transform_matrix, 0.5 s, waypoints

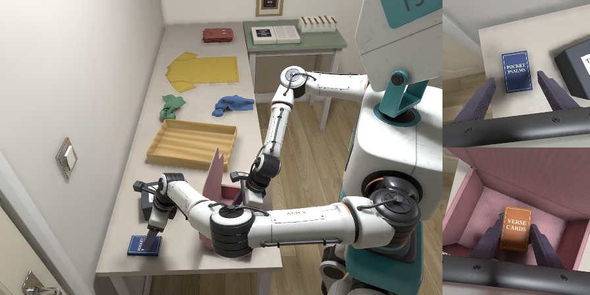R 448 86 47, 36 19 -91, 45 -90 -1, 55. L 664 273 85, 38 14 -91, 35 -94 0, 84. Base. Camera 178 733 988, 32 -68 -66, -92 -40 -3
right matrix: 0.819 0.445 0.362 0.448 0.403 -0.895 0.189 0.086 0.408 -0.009 -0.913 0.047; gripper: 0.055
left matrix: 0.853 0.353 0.384 0.664 0.322 -0.936 0.145 0.273 0.411 0.000 -0.912 0.085; gripper: 0.084
base: 0.000 0.000 0.000

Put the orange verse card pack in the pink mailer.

right matrix: 0.818 0.440 0.370 0.448 0.401 -0.898 0.181 0.086 0.412 0.000 -0.911 0.038; gripper: 0.066
left matrix: 0.854 0.352 0.384 0.664 0.321 -0.936 0.145 0.273 0.410 0.000 -0.912 0.084
